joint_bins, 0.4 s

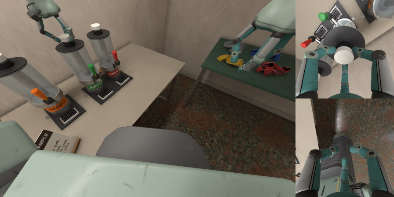R joints 126 50 -87 109 -112 142 -25, 383 -252 1213, 0 0 -100, -82 -58 0, 32, tips 0 -24 147, 21 12 146, -21 12 146. L joints -48 137 49 57 -100 113 105, 568 451 1180, 10 2 -99, -72 69 -6, 48, tips 0 30 144, 28 -18 145, -29 -16 146. Torso joints 364. Base. Camera 99 8 1389, 58 6 -81, 10 -100 0

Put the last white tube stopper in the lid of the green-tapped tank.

128 128 128 129 128 128 128 57 128 128 128 128 128 128 128 128 128 140 134 122 126 129 141 119 111 128 134 129 132 127 129 125 126 128 128 128 128 128
